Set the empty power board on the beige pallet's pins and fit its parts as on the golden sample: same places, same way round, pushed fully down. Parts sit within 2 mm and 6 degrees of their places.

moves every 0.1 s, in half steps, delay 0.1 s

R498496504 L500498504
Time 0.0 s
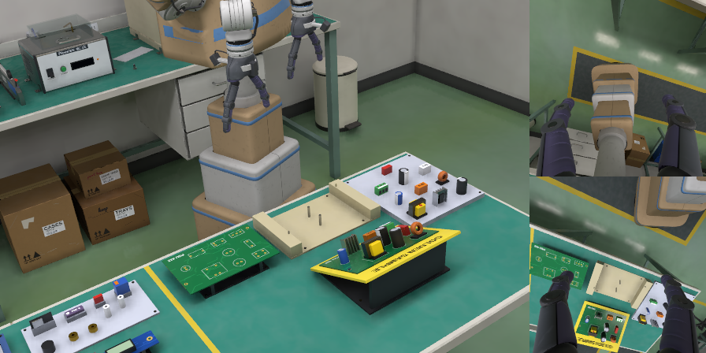C530 R470657596500600500560500580126t500426646i500574647e422569618 L508666690500600500440500420126t500575646i500426647e538585732

B502498498
B506494493
B512489487
B518483480
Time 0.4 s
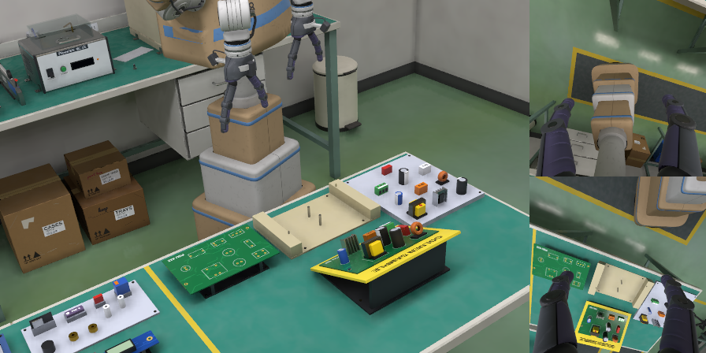C530 R468657595500600500561500579126t500426646i500574647e421569617 L508666688500600500439500421126t500575646i500426647e538585730

B523476473
B529470466
B533466461
B537462456
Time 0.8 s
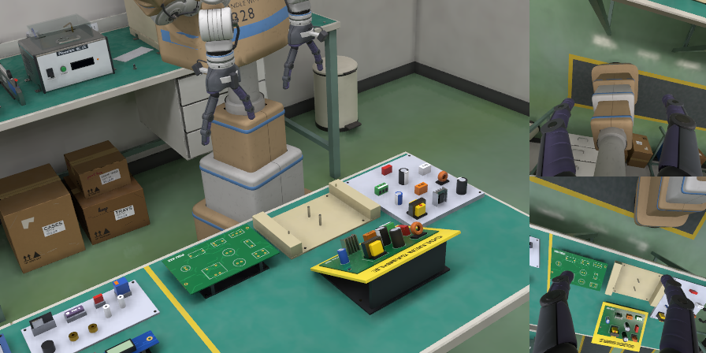C530 R458657579500600500567500574126t500426646i500574647e414569607 L505667669500600500433500426126t500575646i500426647e539585711

R500496504 B540458452
B542456450
B544454448
B544453447
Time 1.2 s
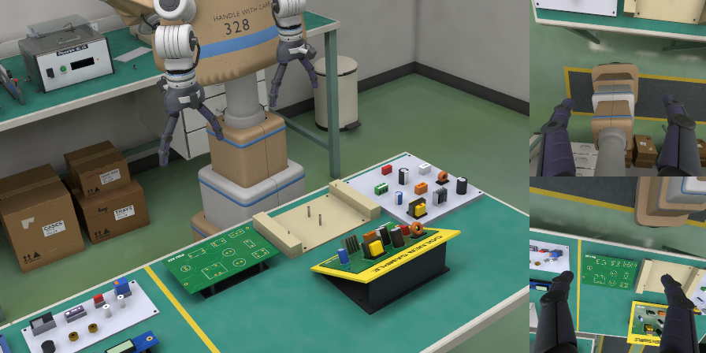C530 R441657560500600500576500565126t500426646i500574647e399569591 L498667643500600500424500435126t500575646i500426647e537585678

B544454448
B543455449
B541457452
B539460455
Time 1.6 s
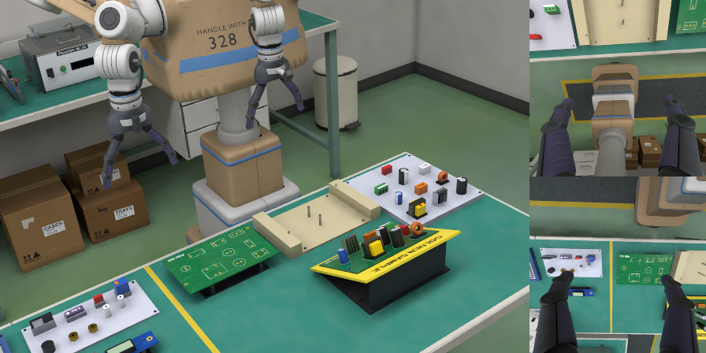C530 R417657538500600500585500553126t500426646i500574647e380569576 L486667612500600500416500447126t500575646i500426647e529585641

B535464459
B530469464
B526473469
B521479476
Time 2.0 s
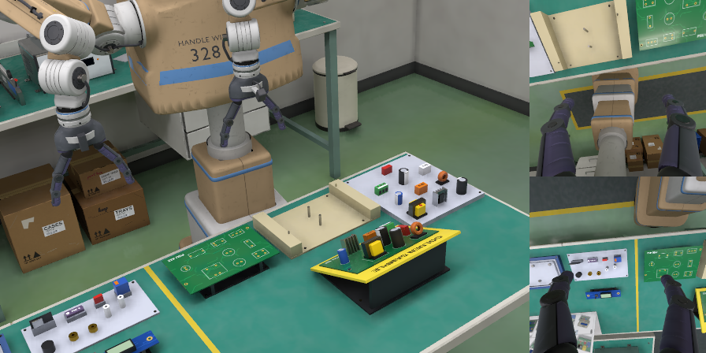C530 R393657523500600500591500542126t500426646i500574647e363569566 L471666587500600500409500458126t500575646i500426647e519585613

B515485483
B508492491
hold
hold
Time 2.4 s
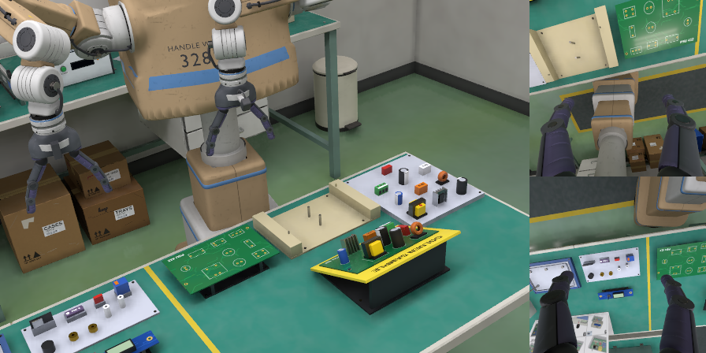C530 R385657518500600500592500538126t500426646i500574647e355569562 L466667579500600500408500462126t500575646i500426647e514585600

hold
hold
L498498499
hold
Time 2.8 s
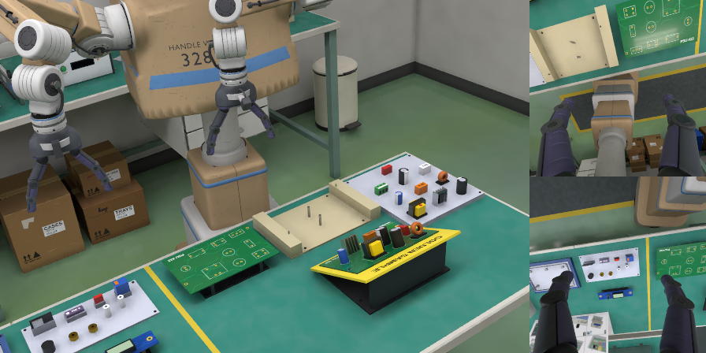C530 R386657518500600500592500538126t500426646i500574647e355569561 L466666579500600500408500462126t500575646i500426647e513585600

hold
hold
R501500503 L501502503
R501514503e512508499 L501514503e496518498
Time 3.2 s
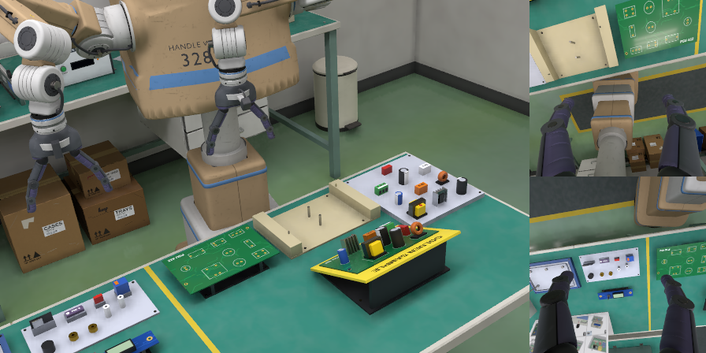C530 R386657518500600500592500538126t500426646i500574647e355569561 L466666579500600500408500462126t500575646i500426647e513585600

R501532503e514518503 L501532503e498536499
R503546504e514532503 L502546505e499550497
R501550503e512538499 L503552504e499554497
R500548504e510540498 L501550503e497552496
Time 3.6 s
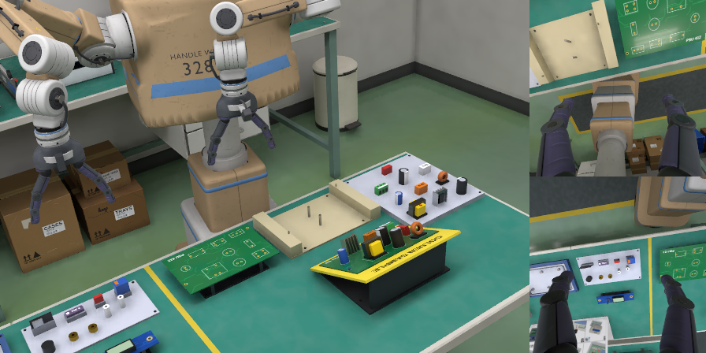C530 R386665518500600500592500538126t500426646i500574647e357572562 L466674579500600500408500462126t500575646i500426647e513591600

R500540504e509536500 L501542503e499546497
R502522505e509528505 L500524504e498532499
R503504504e508512502 L502506505
hold
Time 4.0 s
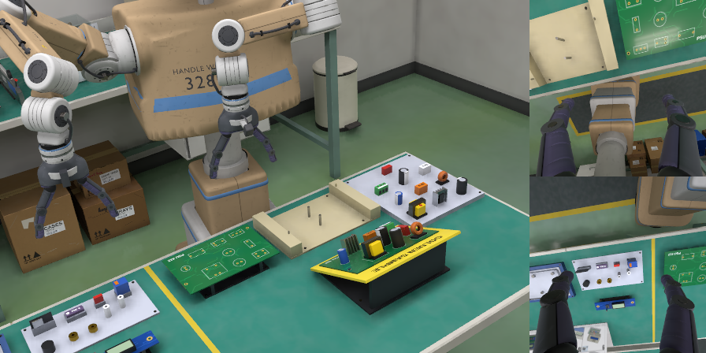C530 R385672518500600500592500538126t500426646i500574647e358579563 L466682579500600500408500462126t500575646i500426647e513600599

hold
hold
hold
L512486504500496500500e506486505
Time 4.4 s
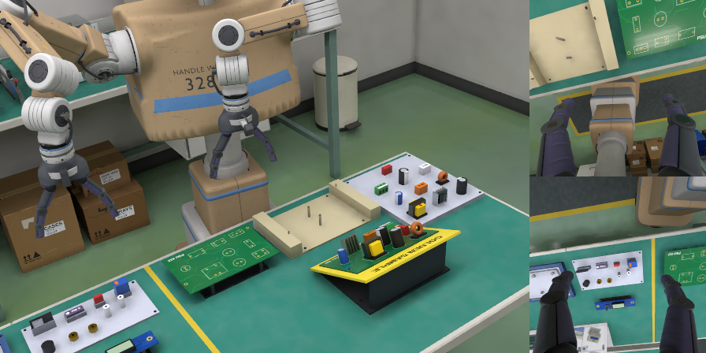C530 R386672518500600500592500538126t500426646i500574647e359579563 L466682579500600500408500462126t500575646i500426647e514600599

L529470506500488500500e522464514
L563450508500472500500e554440527
L596434510500456500500e578420546
L619426513500446500500e589412563
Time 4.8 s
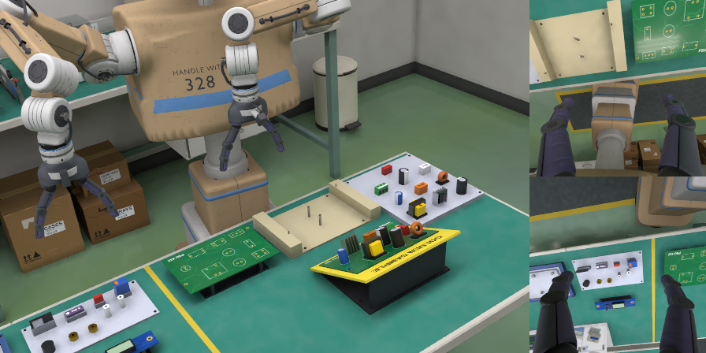C530 R386673518500600500592500538126t500426646i500574647e359579563 L474675580500600500414500450126t500575646i500426647e519594602

L627430515500444500500e586420573
L630448514502442501500e584446569
L630466514503440499500
L628484513503442499500e579494551
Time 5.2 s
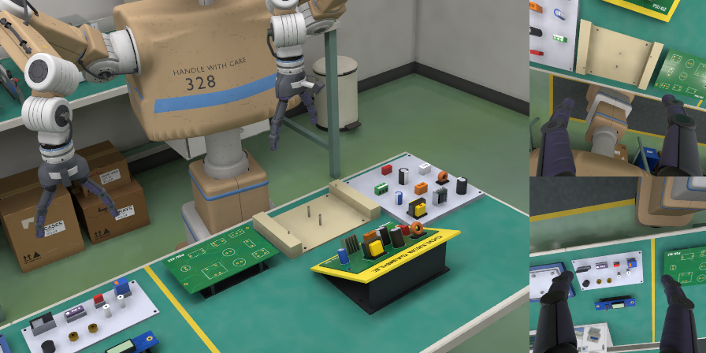C530 R386672518500600500592500538126t500426646i500574647e359579563 L500663582499600500440499420126t500575646i500426647e538578616

L631492515501440498500e573496555
L629498516501442498500e563502552
L627498515501442498500e558510550
L630498514501442498500e553516545
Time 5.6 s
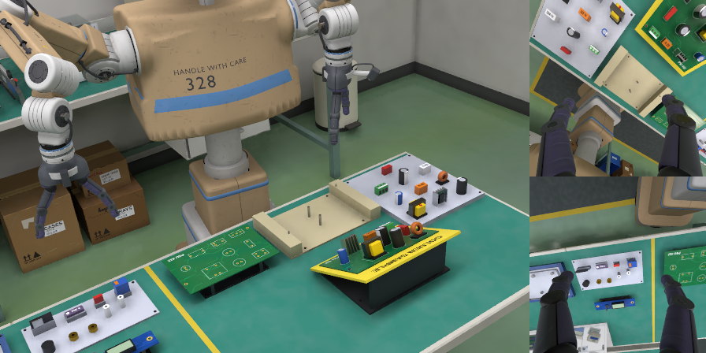C530 R386673518500600500592500538126t500426646i500574647e358579563 L523662584500600500473500404126t500575646i500426647e554577627

L630498514501442498500e546514541
L631498512499442497500e534504540
L628498513499442497500e524504532
L626498512499444497500
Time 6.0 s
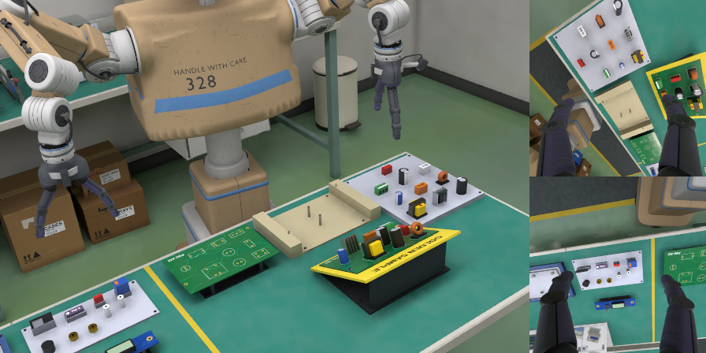C530 R386672518500600500592500538126t500426646i500574647e358579563 L549662586499600500514501401126t500575646i500426647e565580637

L620498511499446497500
L598496510499456497500
L565498508499470497500
L533498506501484498500
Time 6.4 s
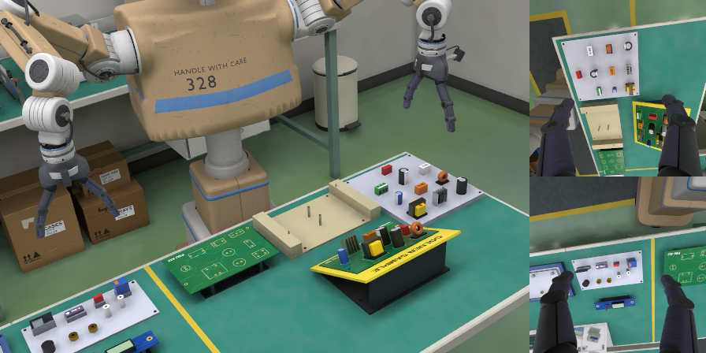C530 R386672518500600500592500538126t500426646i500574647e358579563 L574662587499600500551500414126t500575646i500426647e569583642

L513498502
hold
L499496502499500497500
hold
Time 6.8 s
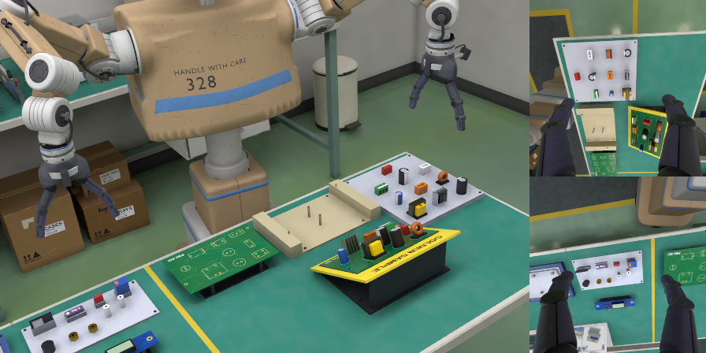C530 R386672518500600500592500538126t500426646i500574647e358579563 L577662588499600500555501416126t500575646i500426647e569583641

hold
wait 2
L496498503
hold
L498496504
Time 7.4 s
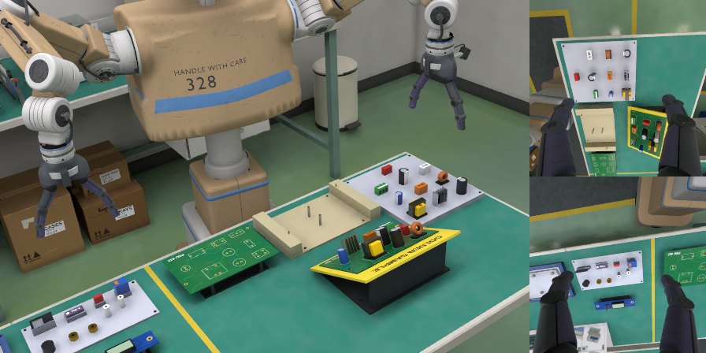C530 R386672518500600500592500538126t500426646i500574647e358579563 L577662588500600500555500416126t500575646i500426647e569583641

hold
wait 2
Rt500498499i500502499
Rt500491495i500509495
Rt500482488i500519489
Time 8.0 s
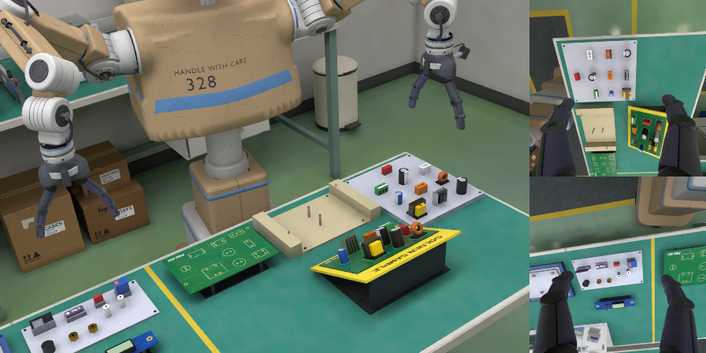C530 R386672518500600500592500538126t500425646i500574647e358579563 L577661588500600500555500416126t500575646i500426647e569583642

Rt500476483i500525485
Rt500480485i500521486
Rt500490491
Rt500497496
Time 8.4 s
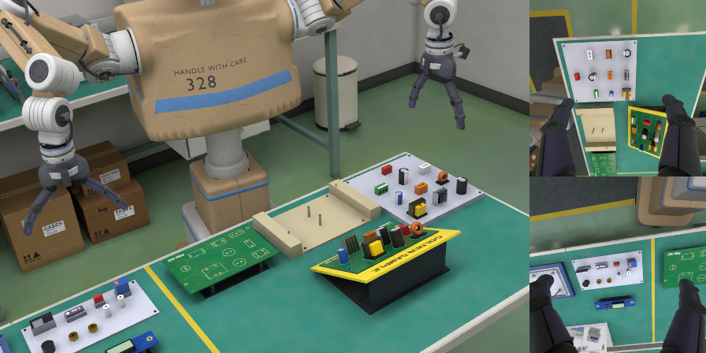C530 R386672518500600500592500538126t500405633i500594635e358579563 L577661588500600500555500416126t500575646i500426647e569583641

hold
hold
hold
R494496504501504498500
R485492503500510496500
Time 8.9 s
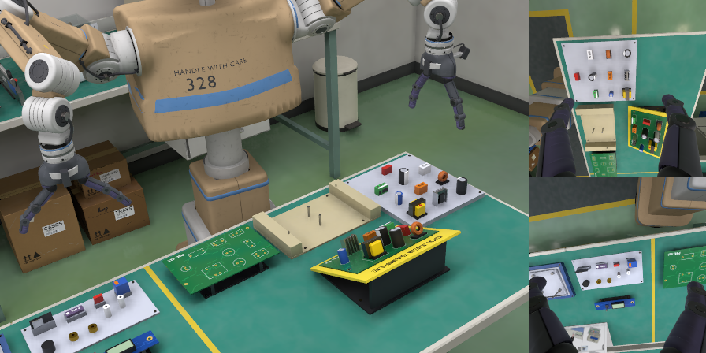C530 R386672518500600500592500538126t500399626i500602629e358579563 L577661588500600500555500416126t500575646i500426647e569583641

R478488504500518491500
R470488507499526488500
R463488511501534485500e452508525
R461490514502540479500e442514531
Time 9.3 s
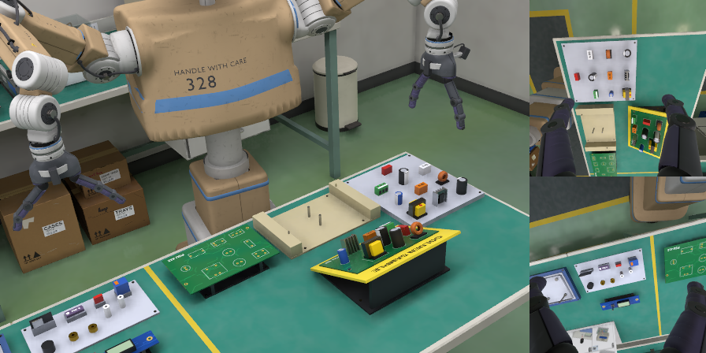C530 R382671519506600500596495527126t500399626i500602629e352581566 L577661588500600500555500416126t500575646i500426647e569583642

R465492520505544473500
R471498526509548469500
R481506529514550464500e426556536
R497514532518550460500e430568536
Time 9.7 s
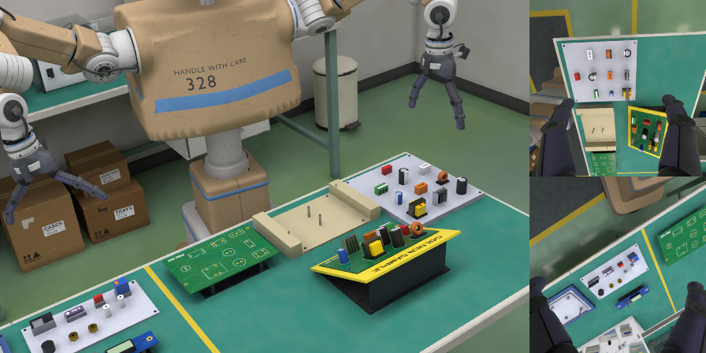C530 R375670522523597499597477496126t500399626i500602629e337586574 L577661588500600500555500416126t500575646i500426647e569583641

R514520534523550455500e434586534
R531526531528548454500e444600526
R546532528532544454500e459612515
R560540524535538457500e479614503
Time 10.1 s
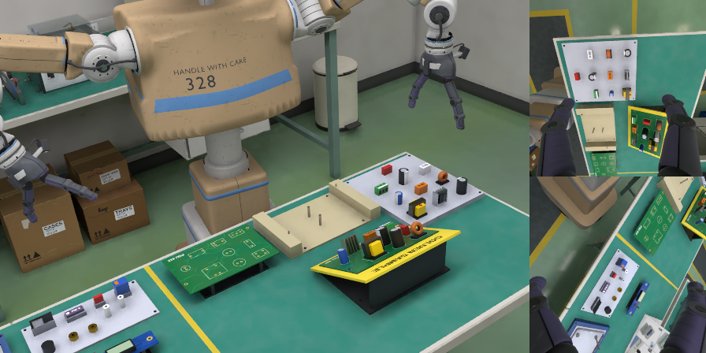C530 R378674528552586499578453459126t500399626i500602629e323603582 L577661588500600500555500416126t500575646i500426647e569583641

R572544517539534464500
R587548515542528470500e514606473
R600546515544522475500e530602459
R614538515542512483500e549586444
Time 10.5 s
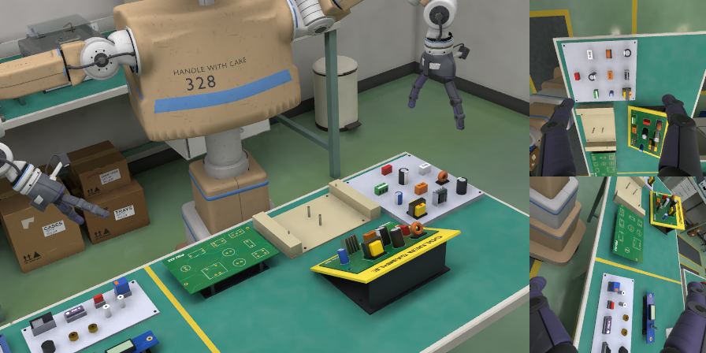C530 R393683531573568505550451429126t500399626i500602629e321626580 L577661588500600500555500416126t500575646i500426647e569583641

R624534520542506492500e564574436
R631520524537498498500e577552427
R631510528530494506500e585532424
R625504532524490514500e593508422
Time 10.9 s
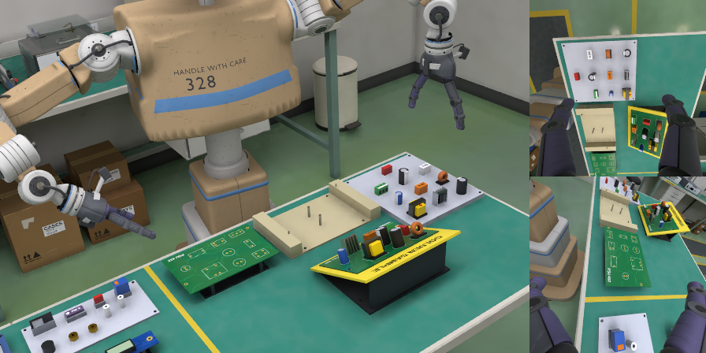C530 R418690534579559520543470415126t500399626i500602629e333641568 L577661588500600500555500416126t500575646i500426647e569583641

R609500533516488522500e594490429
R593496529510488525500e597472433
R579496525505490530500e601462439
R563496516498492535500e597448450
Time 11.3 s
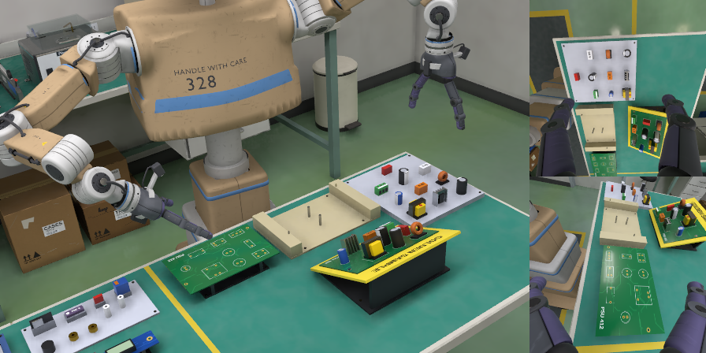C530 R441691540568564534553489416126t500399626i500602629e351640553 L577661588500600500555500416126t500575646i500426647e569583642

R546494507491494536500e589440462
R532492498487496534500e581436474
R522492493484500532500e573438479
R512490486483502529500e564440488
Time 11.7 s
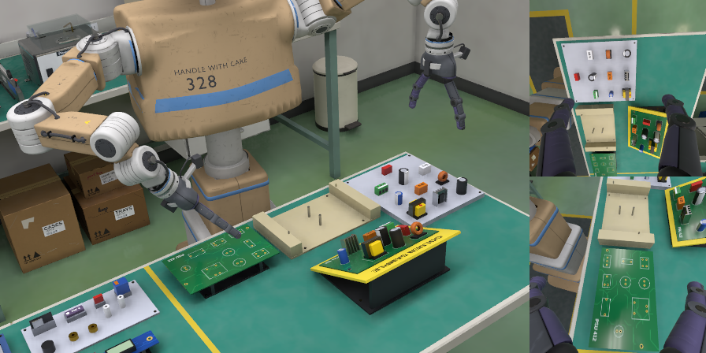C530 R451691542549580535558500418126t500399626i500602629e369629544 L577661588500600500555500416126t500575646i500426647e569583642

R506488483483504525500e553444493
R501488480483504520500e544454498
R498490486485504517500e534466499
R497490487489502512500e530468502
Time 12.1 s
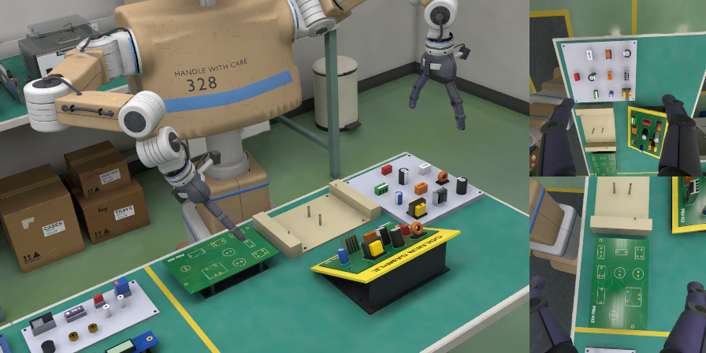C530 R453690538534591524556501417126t500399626i500602629e379618543 L577662588500600500555500416126t500575646i500426647e569583642

R496496494494502508500
hold
hold
hold
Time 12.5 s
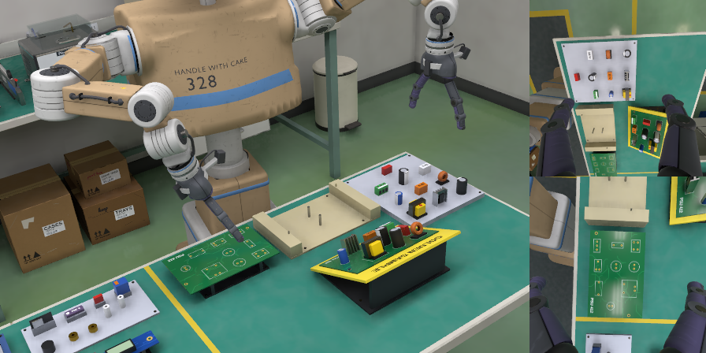C530 R453689536529594519555500416126t500399626i500602629e383613543 L577661588500600500555500416126t500575646i500426647e569583642

hold
R496496503
R496494504
hold
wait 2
